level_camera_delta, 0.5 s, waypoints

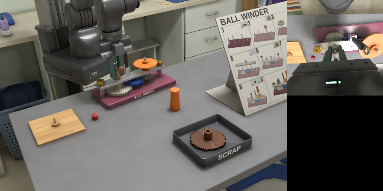R -123 456 992, 0 100 0, 84 0 54, 21. Camera 543, -3 48 87, 100 7 0

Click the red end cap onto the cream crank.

R500494499500501500521
